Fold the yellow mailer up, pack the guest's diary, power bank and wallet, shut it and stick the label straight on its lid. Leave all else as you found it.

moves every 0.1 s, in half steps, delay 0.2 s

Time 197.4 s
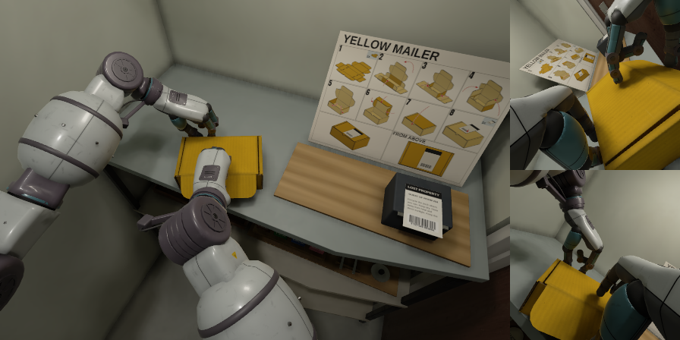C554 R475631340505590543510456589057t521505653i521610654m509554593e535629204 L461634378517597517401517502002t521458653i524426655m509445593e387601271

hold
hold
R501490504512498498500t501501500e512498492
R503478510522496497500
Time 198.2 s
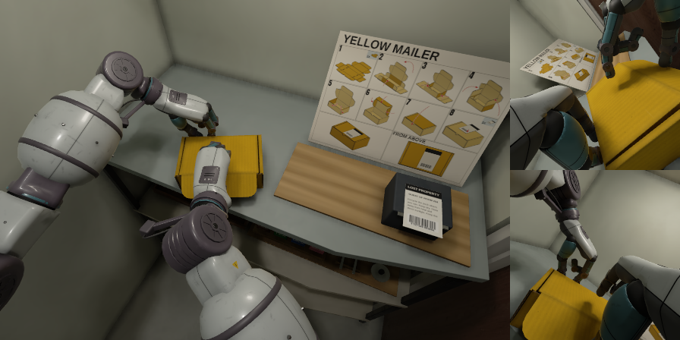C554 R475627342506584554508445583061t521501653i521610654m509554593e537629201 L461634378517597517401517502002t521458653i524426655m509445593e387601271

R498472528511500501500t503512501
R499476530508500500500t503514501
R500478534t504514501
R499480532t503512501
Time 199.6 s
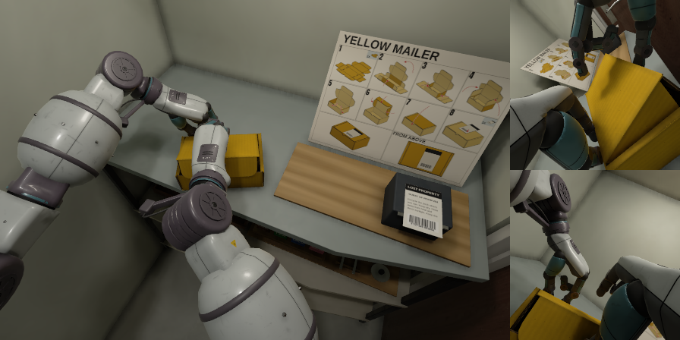C554 R475618351506579560506439579055t522507654i521610654m509554593e535628208 L461634379517597517401517501002t521458653i524425655m509445593e387601271

R501476510506500500500t501504500
R500482506506500500500t501503500
R499488504t500502500
Rt500501500
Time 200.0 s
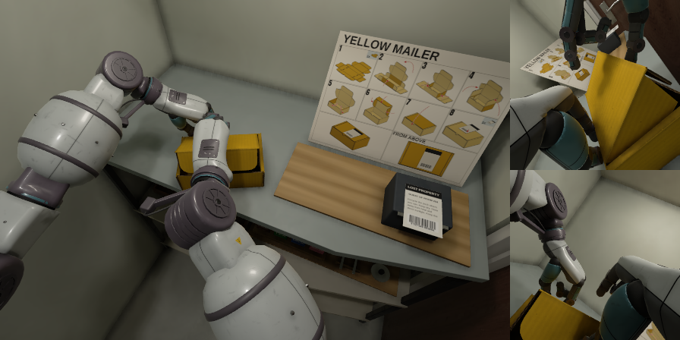C554 R476613352505578563505437578051t523510654i521610654m509554593e538626209 L461634379517597517401517501002t521458653i524425655m509445593e387601271

Rt499500500
Rt500499500
R501502504500500500500t499501500i500498500
R500506508494500500500t499501500 Li500500501
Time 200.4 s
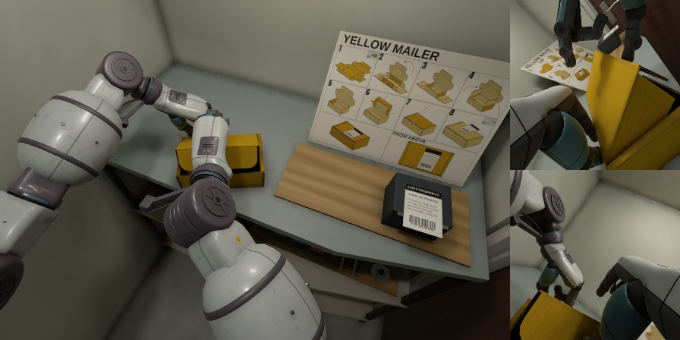C554 R475612352504577564505436577053t523509653i521610654m509554593e538626209 L461634379517597517401517502002t521458653i524425655m509445593e387601271

R501510510488500502500t499503500i500498500
R502512514484500501500t499501500 Li500501500
R502514514484500501500t500505500i501496500m500500499
R502514514484500501500t500507500i501493500m500500496
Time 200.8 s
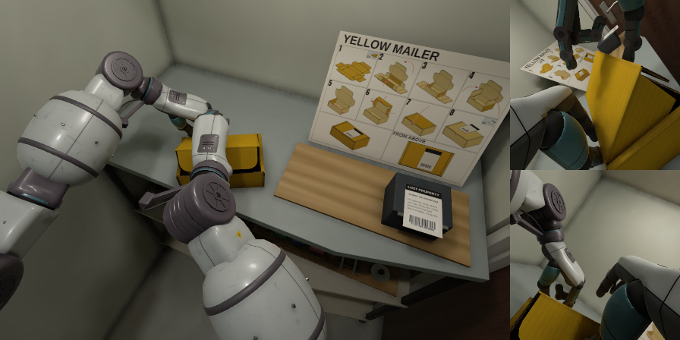C554 R475612352504580560505439579054t522507653i521609654m509554593e538625212 L461634379517597517401517502002t521458653i524425656m509445593e387601271

R502516512482500502500
R502514514482500502500m500500496
R501512516482500502500m500500496
R501514516473500502500m500500496
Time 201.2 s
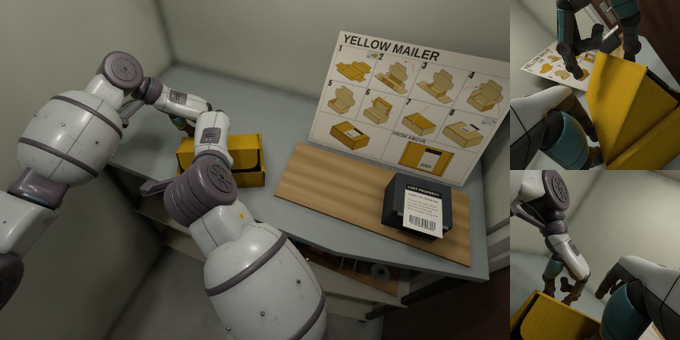C554 R476616354503586550505450586049t522509653i522603654m509554590e537623217 L461634379517597517401517502002t521458653i524426655m509445593e387601271

R502512518465500502500
R502514520461500502500
R502514520459500502500e485462567
R502516520461500502500t500506500m500501499 Li500500499
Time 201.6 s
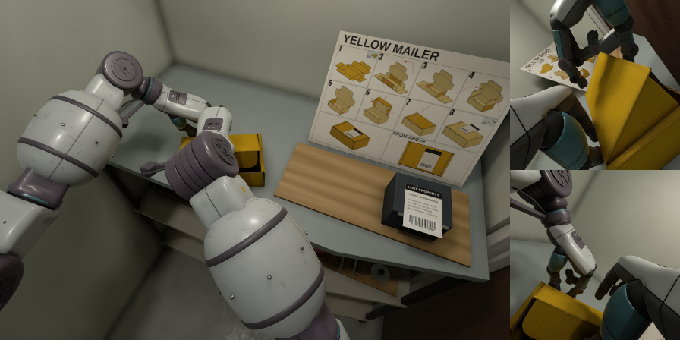C554 R476618356502594534506466594048t522509653i522602654m509554585e536619225 L461634378517597517401517502002t521458653i524426655m509445593e387601271

R501514516465500502500t500508500i500498500m500501498
R499520504t501509500i500497500m500501497
R500524492500500500500t501510500i500497500m500500497
R500528481515500500500t501505500i499502500m500500508
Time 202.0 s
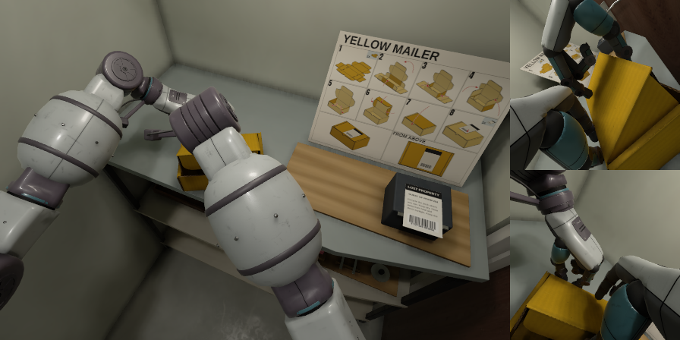C554 R476621358501600508506492599049t521508653i522601654m509555584e532612238 L461634379517597517401517502002t521458653i524426654m509445593e387601271

R501526477518500498500t501504500m500500508
R501522483512500498500t501504500m500500508 Li500500501
Rm500500504
Rt501505500i500495500 Li500500501
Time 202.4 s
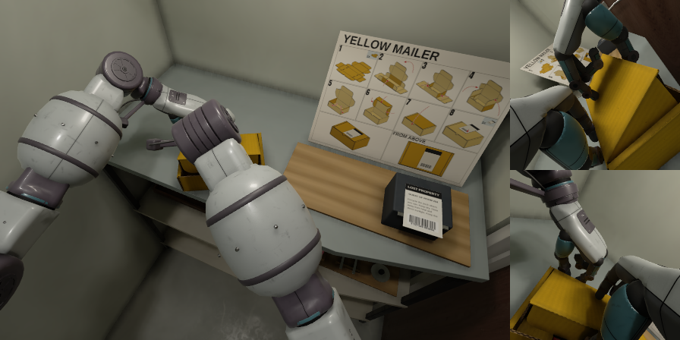C554 R476625356501599513506487599048t521511653i522604654m509555589e533615232 L461634378517597517401517502002t521458653i524426654m509445593e387601271

R501506502498500501500t501509500i500491500m500500499
Rt502513500i501487500m500500496
R502506499
Rm500500496
